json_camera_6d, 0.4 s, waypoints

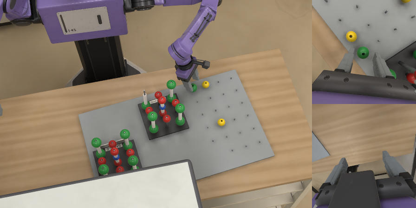R -604 32 1656, 4 47 88, -99 13 -2, 94. L 151 -87 1934, 28 56 78, -47 79 -39, 49. Base. Camera 2542, -4 -47 -88
{"right": {"position": [-0.604, 0.032, 1.656], "rotation": [0.123, 0.876, -0.467, -0.992, 0.128, -0.022], "gripper": 0.094}, "left": {"position": [0.151, -0.087, 1.934], "rotation": [0.837, 0.256, -0.484, -0.469, 0.791, -0.393], "gripper": 0.049}, "base": [0.000, 0.000, 0.000]}

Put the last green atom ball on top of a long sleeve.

{"right": {"position": [-0.604, 0.032, 1.656], "rotation": [0.123, 0.875, -0.467, -0.992, 0.128, -0.022], "gripper": 0.094}, "left": {"position": [0.154, -0.069, 1.968], "rotation": [0.836, 0.256, -0.485, -0.470, 0.790, -0.394], "gripper": 0.049}, "base": [0.000, 0.000, 0.000]}
